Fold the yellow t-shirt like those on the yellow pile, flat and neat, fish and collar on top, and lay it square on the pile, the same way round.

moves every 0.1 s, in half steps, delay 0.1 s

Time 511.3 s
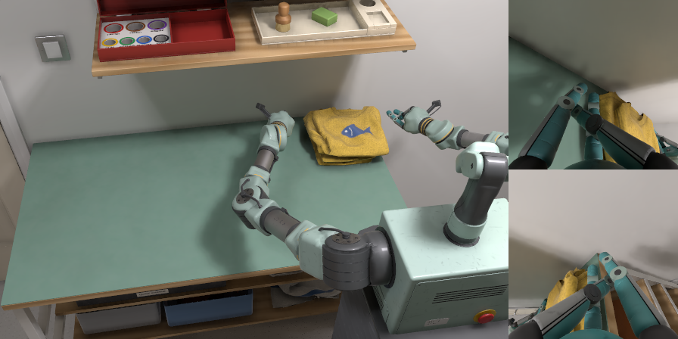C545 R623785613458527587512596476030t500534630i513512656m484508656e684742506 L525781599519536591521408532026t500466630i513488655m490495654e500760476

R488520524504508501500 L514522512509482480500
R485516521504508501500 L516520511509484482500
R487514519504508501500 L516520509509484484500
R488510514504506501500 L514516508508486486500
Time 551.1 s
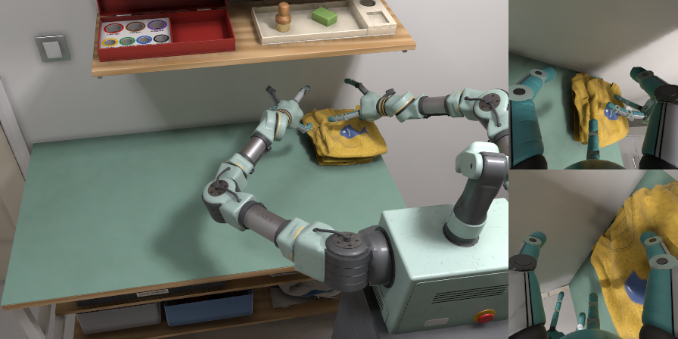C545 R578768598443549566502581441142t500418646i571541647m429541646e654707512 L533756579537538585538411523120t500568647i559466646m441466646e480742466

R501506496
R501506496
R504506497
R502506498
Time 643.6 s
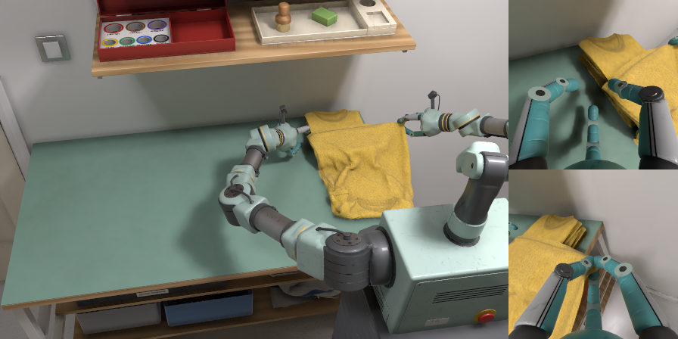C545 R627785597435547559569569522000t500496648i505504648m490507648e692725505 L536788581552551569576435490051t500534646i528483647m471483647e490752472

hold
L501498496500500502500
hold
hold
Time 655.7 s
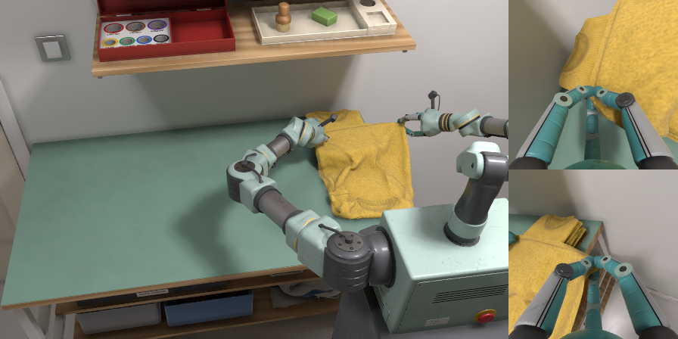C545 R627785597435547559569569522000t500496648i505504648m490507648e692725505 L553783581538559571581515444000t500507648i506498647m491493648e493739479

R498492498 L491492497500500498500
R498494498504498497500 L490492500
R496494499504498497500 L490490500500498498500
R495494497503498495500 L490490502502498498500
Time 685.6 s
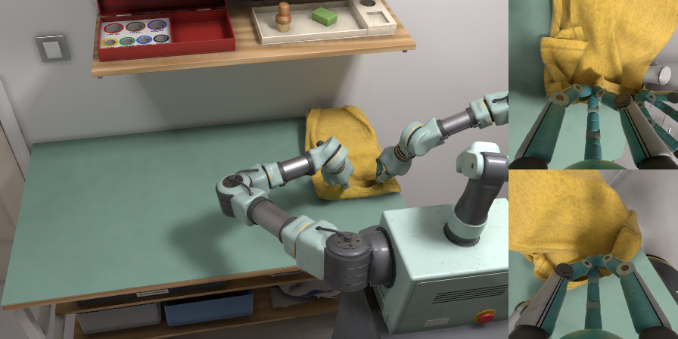C545 R598789536479592533547539421000t500497647i508505648m493504648e670698508 L566788529528586542550449571000t500505648i510494648m495497649e488745473

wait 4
R501494492500502502500 L499494492502500498500
R502492487503502504500 L498490488
R502488479503502506500 L497488482502502498500
R504486475503504506500 L498486478
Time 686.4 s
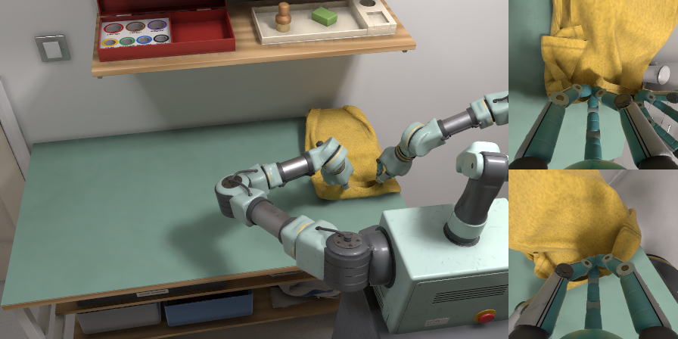C545 R598788535479592533546539420000t500497647i508505648m493504648e671698508 L566788529529586543549449570000t500505648i510494648m495497649e487745472

R503486471503504506500e503488495 L497486474502502498500
R503486469505504505500e506492497 L497488470502502498500
R502490465505502505500e506496497 L496490468501502496500
R502490463505502507500 L496490466501504496500
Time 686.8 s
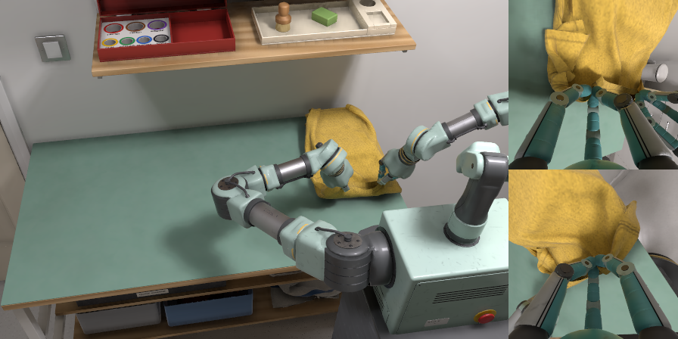C545 R599786531476590536543543420000t500497647i508505648m493504648e672696507 L565786525530585543549447569000t500505648i510494648m495497649e485744470

R501494461505502507500 L498492464501504496500
R501494461507500507500 L497496462501502496500
R501500459507498507500 L497502460501502496500
R500504457507496507500 L497506460499502494500
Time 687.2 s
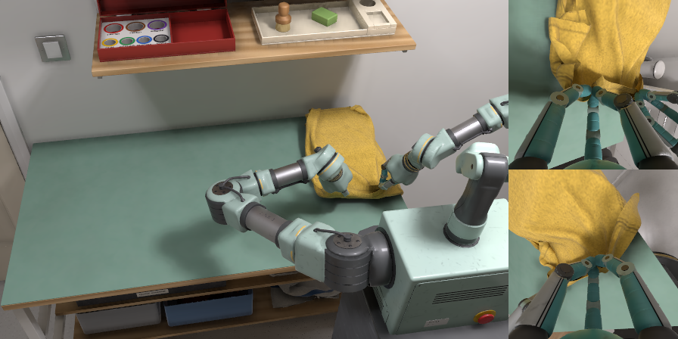C545 R599785525473588539541547422000t500497647i508505648m493504648e674697507 L565785519533584543549446568000t500505648i510494648m495497649e481745467

R500510455507496505500 L497508460499500494500e481508475
R498512456509496504500 L497512460499500494500
R498514458509496504500 L499514460
R499516460509496504500 L497516462499502496500
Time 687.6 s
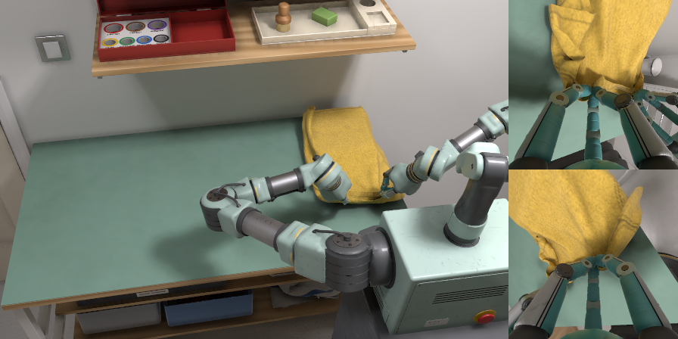C545 R598786518469585542541552425000t500497647i508505648m493504648e674700508 L564787512536583543547444568000t500505648i510494648m495497649e478747462

R500518464507496503500 L498516466501502496500
R498518468507498503500 L499518470501502496500
R499520470507498503500 L499518474501502496500
R499520474507498503500 L498520476
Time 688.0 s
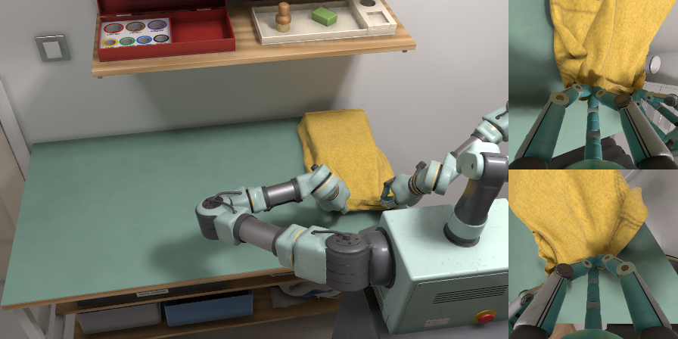C545 R598790512467583546541556428000t500497647i508505648m493504648e673706510 L564790507539582543547443567000t500505648i510494648m495497649e476749458

R500522476506498501500 L498520480499500496500
R499520482504498501500 L499518482
R499518484504498501500 L499516484
R499512486 L500512488502502498500
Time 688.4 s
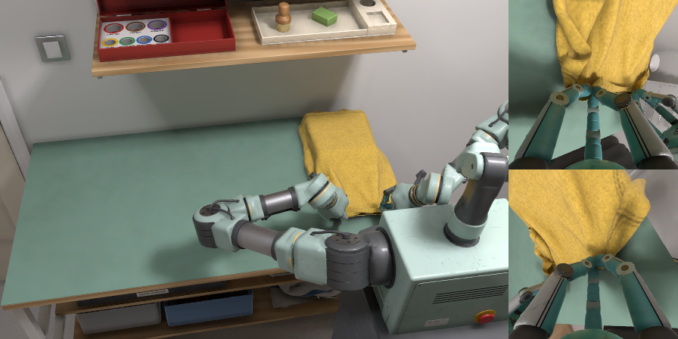C545 R597794508465581548542559431000t500497647i508505648m493504648e670712511 L563794503541581543546442567000t500505648i510494648m495497649e474752454

L501508492
R501502494
hold
hold
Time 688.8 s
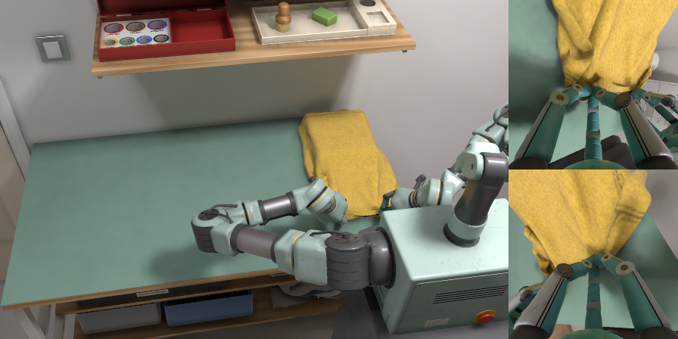C545 R597795507465580549542560432000t500498647i508503648m494505648e669715512 L563796502542580543546441567000t500505648i510494648m495497649e473754452

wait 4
R502500500
hold
hold
R502498498
hold
hold
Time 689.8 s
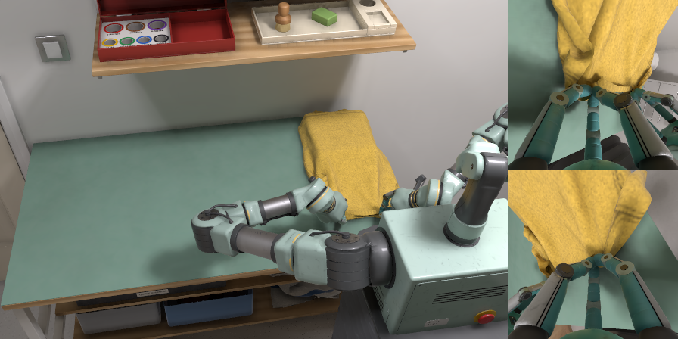C545 R597796507465580549542560432000t500498647i508503648m494505648e669715512 L563796502542580543546441567000t500505648i510494648m495497649e473754452

Rt500521485i470484476m527483476 Lt500477484i470517476m530518473
Rt500497496i493497491m505496491 Lt500501495i492505491m507504490
Rt500468501i520513499m477512499 Lt500529499i520489498m477487498
Rt500455502i527517500m470517500 Lt500537501i528483500m470482500
Rt500464501i532520502m465521501 Lt500530501i531481501m467480501
Rt500484498i519512500m480512499 Lt500517499i518490501
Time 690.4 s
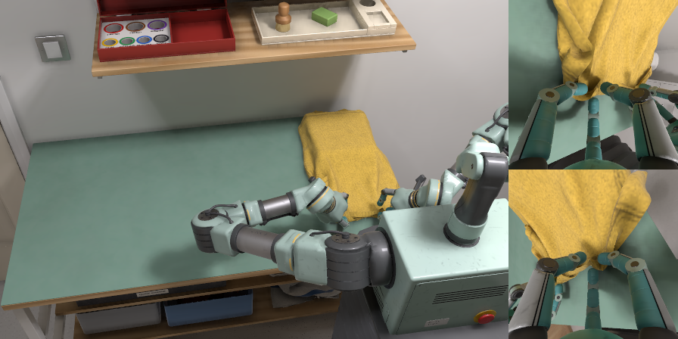C545 R597796507465580549542560432037t500470648i521512646m478512647e669715512 L563796502542580543546441567036t500529648i523487646m480489647e473754452

Ri508506499m493504499 Li507496500m491494499
Lm497498500
Lt500501500
hold
hold
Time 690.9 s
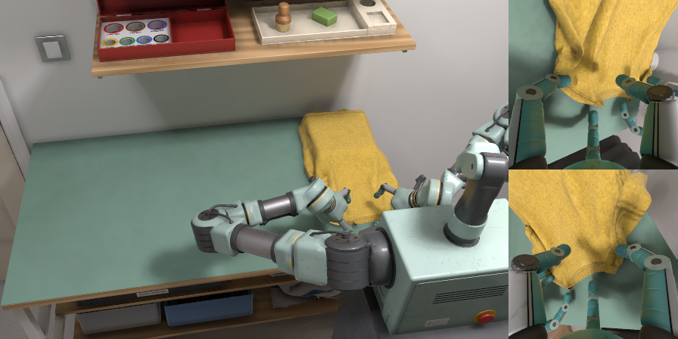C545 R597796507465580549542560432076t500454646i539523646m460523646e669715512 L563796502542580543546441567076t500546647i540477647m460477647e473754452

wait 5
R501498496 L503498495
R503498493498498500500 L503498491
R504496489496496501500 L504496487498500500500
R504494487492494501500 L503496483
R503494485492494503500 L505494481496500501500
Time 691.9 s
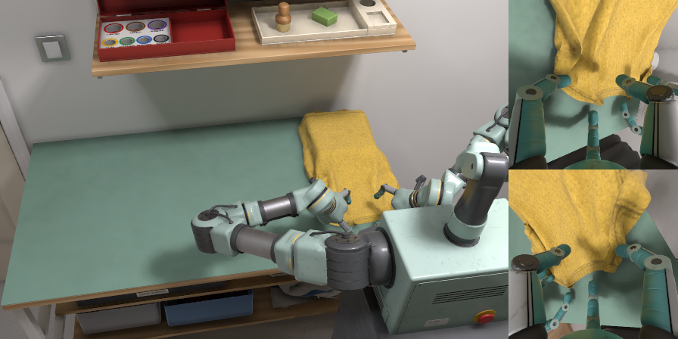C545 R597796506464580547542559432076t500454646i539523646m460523646e670715512 L563796501542580542546441567076t500546647i540477647m460477647e473754452

R503494485491492504500 L505494481
R505492485492492503500 L505492481
R504490487492492503500 L503490483498500498500
R504486489493490505500 L501488486
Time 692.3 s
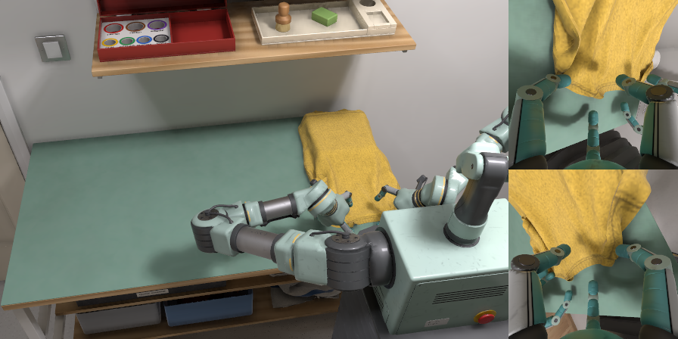C545 R598795504460582541544557430076t500454646i539523646m460523646e674714511 L564795497542581541546442568076t500546647i540477647m460477647e473754452

R505482495495490505500 L500482490496500499500
R510474498495490505500 L501474492
R513464502497490505500 L499464494
R517456503497490507500 L497456494498500500500
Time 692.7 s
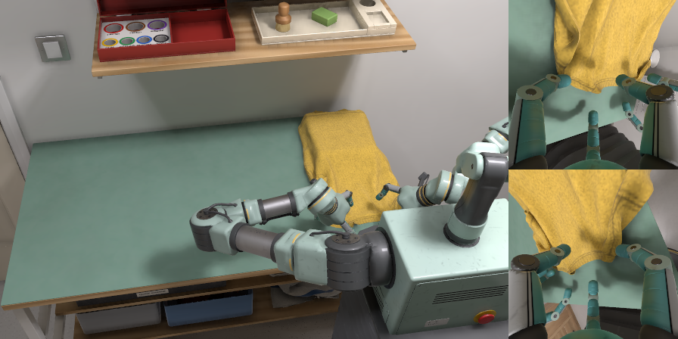C545 R599792503456582536547555431076t500454646i539523646m460523646e679711509 L564792496542582539545443569076t500546647i540477647m460477647e473752452

R521450504499488506500 L495450497
R525452506501490506500 L495450497
R528456507503490504500 L494454499
R531464513505492503500 L491460506
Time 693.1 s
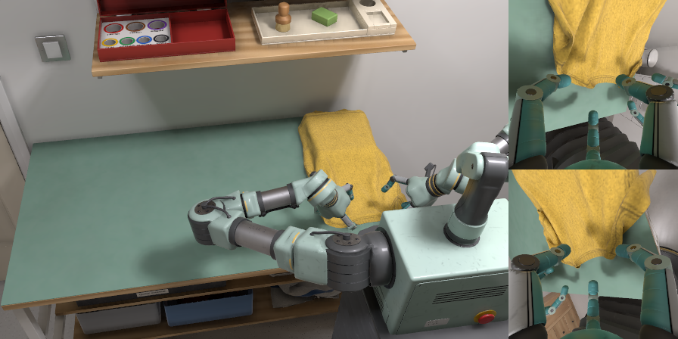C545 R602784504451581533549557434076t500454646i539523646m460523646e688704504 L563784495542582539545444569076t500546647i540477647m460477647e472748453

R534466520507492503500 L488462514500498500500
R538470530509492503500e570494461 L486464525502498502500
R542470539511492502500e573504456 L484466533502498502500
R545474547513492504500e575514454 L481468542504498501500
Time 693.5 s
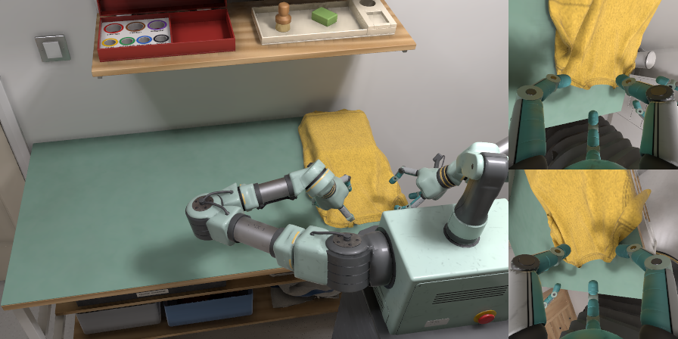C545 R608779508448579534551560439076t500454646i539523646m460523646e698700498 L560778498542582540545444569076t500546647i540477647m460477647e471743454

R548474552515492503500e573518452 L480470548504496501500
R550476554517494503500e565516452 L479470553504496501500
R551478558519494503500e559522455 L477474555504496501500e502480510
R549482558518496501500e553524458 L478478557504496501500
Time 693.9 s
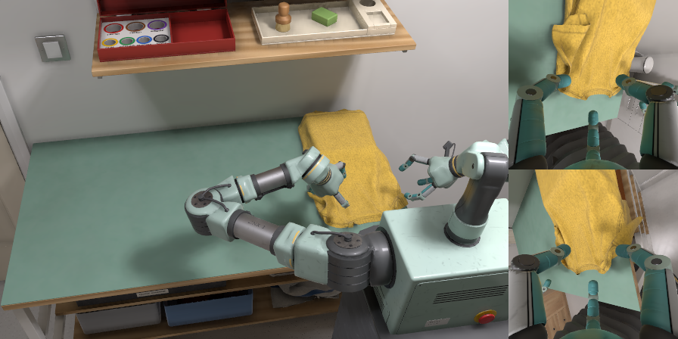C545 R616774517445575538553566447076t500454646i539523646m460523646e711702490 L557773507540581542544443569076t500546647i540477647m460477647e471740455

R547484559516496501500 L478478557507496503500
R546486555516496501500 L479482553507496503500
R544488551516496501500e530518472 L481484550506496501500
R538490544514496501500e524522477 L481486544504496501500
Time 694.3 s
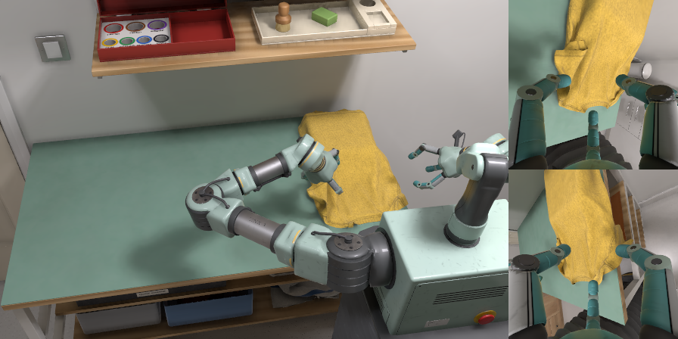C545 R624772528443570543554571455076t500454646i539523646m460523646e719706483 L553770517538581545543441568076t500546647i540477647m460477647e471737456

R531492537512498500500 L485488539504496501500
R523494528510500500500 L487492529
hold
hold
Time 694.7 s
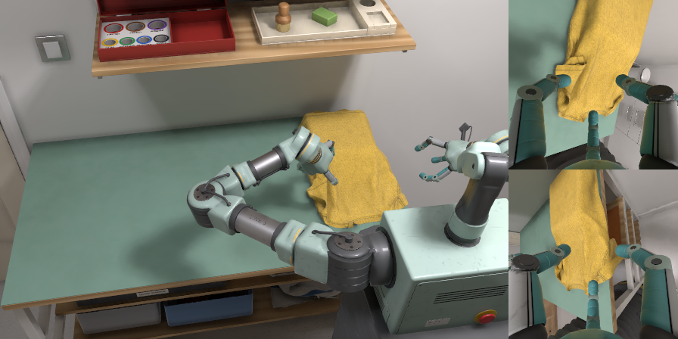C545 R629771534443567548554574461076t500454646i539523646m460523646e724708479 L550769524537580548542440568076t500546647i540477647m460477647e472736458

hold
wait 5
R504502497502498500500t500502500i498498500m503498500 L498502500t500491500i495503500m507504500
R508506499502496500500t500509499i489493498m512493498 L496504501t500489500m509505500
R516514499504494499500t500503500i496497500m504498500 L494508503500500502500t500495500m504503500
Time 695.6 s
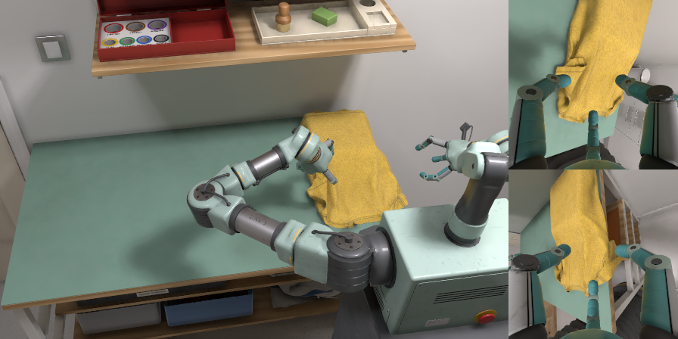C545 R630771535443566548554575461075t500454646i539523646m461523646e724709479 L550768524537580548542440568073t500544647i539478647m461478647e472736458

R520518498506492501500t500511499i488493498m512493498 L495510505498502502500t500497500i495503500m504502500
R524522498506490501500t500497501i505503501m496503501 L495512505t500498499i498501499m502501499
R524526500506490501500m495503501 L495514507498502502500t500492498i492505498m509505498
R524530500508488499500 L493514507499502504500t500498499i497502499m503502499
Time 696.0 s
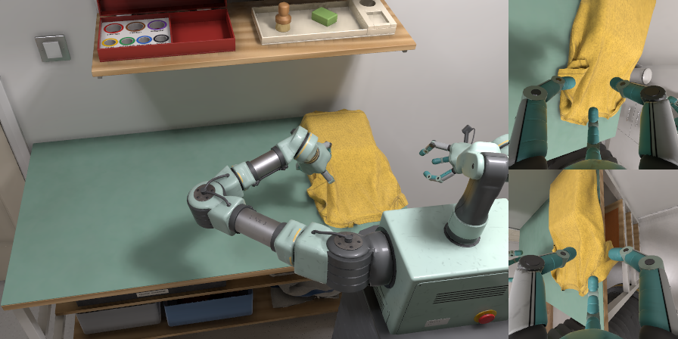C545 R633774535440565547555576466055t500463646i530517645m470517645e726711476 L549771525536580547543441568059t500537647i533481647m468481647e472737458

R524534500510488498500t500498500 L491516508499504504500t500494499i492505498m507504498
R526536497510488498500 L489518508499504504500t500503501i501499501m497498501
R524536498510488500500 L491520508499504504500
R522538496512486500500 L490520510497502505500
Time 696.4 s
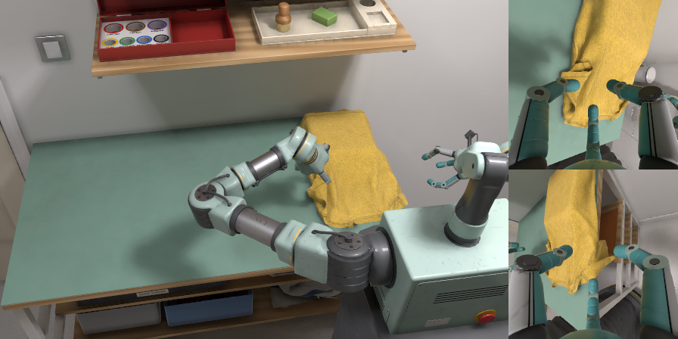C545 R637780535437563546558577474070t500457647i537522646m463521647e728714474 L548774527535582546546442568046t500531646i527485645m474485645e472738458

R518540497512486500500 L492518510497504505500
R516542497514486498500 L490518510
R514542498514486498500 L490518510499504504500
R514542498514486498500 L489520508
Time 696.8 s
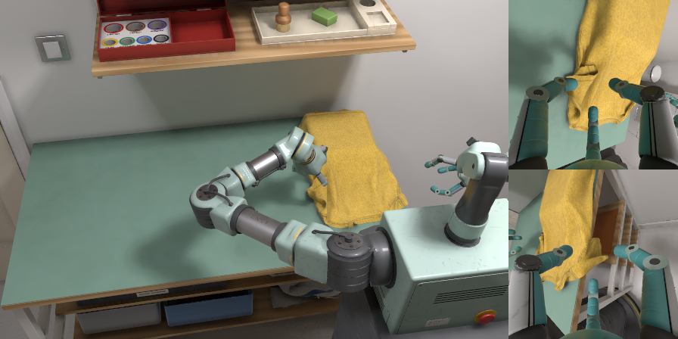C545 R640787535434560545560578484070t500457647i537522646m463521647e730718472 L546777529534583543549445568054t500535646i530482647m470482646e473738459

R511540496512488500500 L491518508499504504500
R509540496512488500500 L493516507
R508538497512490498500 L493514507496502503500
R506534497512490498500 L493514507498502502500
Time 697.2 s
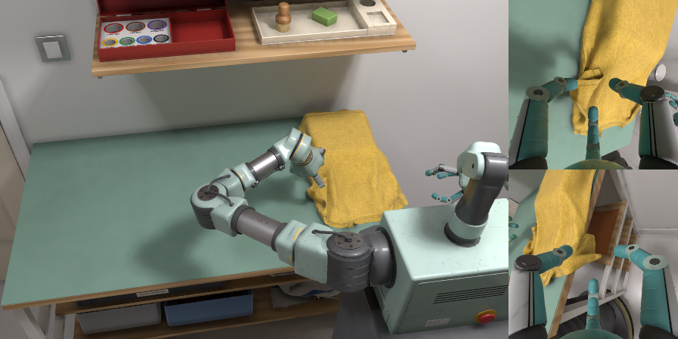C545 R643795534431557544562579495070t500457647i537522646m463521647e730723472 L545781531533584542551446567054t500535646i530482647m469482646e474739459

R506530497512490498500 L493512505498502502500
R503526495510492498500 L493510505498502502500
R501520496508494499500 L494508503498502502500
R499512496
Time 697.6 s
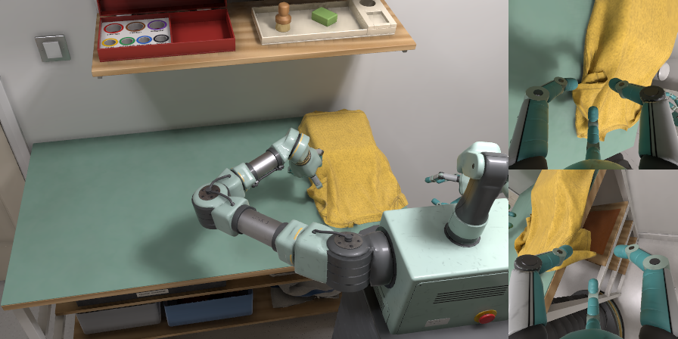C545 R644801534429555544563578504070t500457647i537522646m463521647e730728472 L544784532533585541553448567054t500535646i530482647m469482646e474740460

hold
hold
hold
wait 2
R498502498496502503500t500508500i493496500m507496500 L500498498500496500500t500503500i503499500m498499500
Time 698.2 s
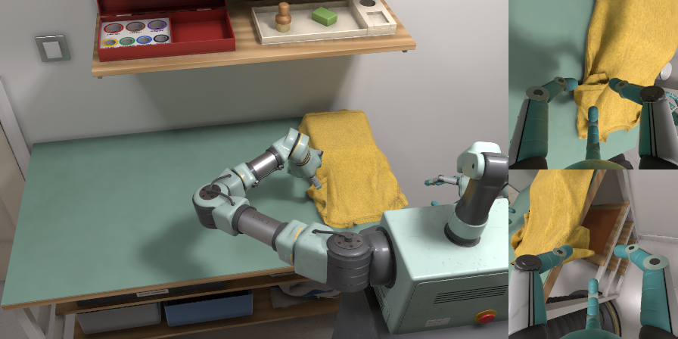C545 R644803534428554544563578506070t500457647i537522646m463521647e730730471 L543785533532586540554449567054t500535646i530482647m469482646e474740460

R493506497493506505500t500512500i490494500m510494500 L502498498498492498500
R489512498490508510500t500505500i496498500m503498500 L502498500498488498500i502499500m498499500
R487516496488510512500t500507498i491495498m509494498 L502498500495486497500
R487518496486512513500t500503500i498499500m503498500 L502498500495482497500
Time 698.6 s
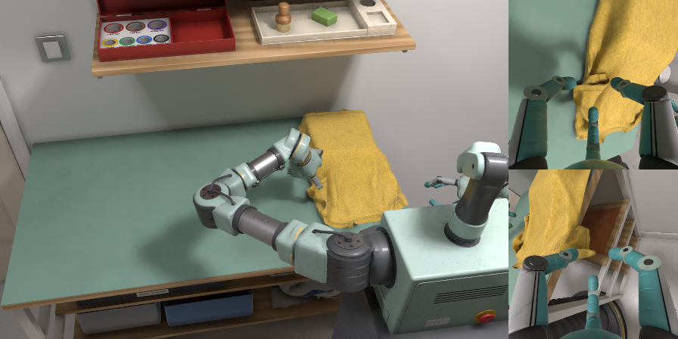C545 R643804534428553544560580501054t500466647i530518646m470517647e730732471 L544785533531586540550449570059t500538646i533482647m468481646e475740460

R485520497484512513500t500506499i493496498m507496498 L502498500495480497500
R483522497484512513500t500514495i483490493m517491493 L502500500495480497500
R481524497484512513500t500502500i497498500m504498500 L504500499495480497500
R481524495484512513500t500495502i505503503m494504503 L504502499495480497500
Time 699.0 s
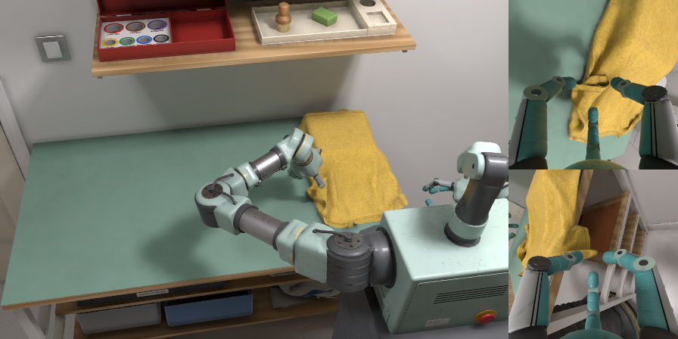C545 R640808534427552544553584489027t500477643i518511642m483510643e729737471 L544785533528587541540451577060t500538646i533481647m467481646e476741461

R481524495486512513500 L504502499495478497500
R479522496488510512500 L502504498495478495500
R477522494490510510500 L502504498497480494500
R477522494491508508500 L502506498497482496500
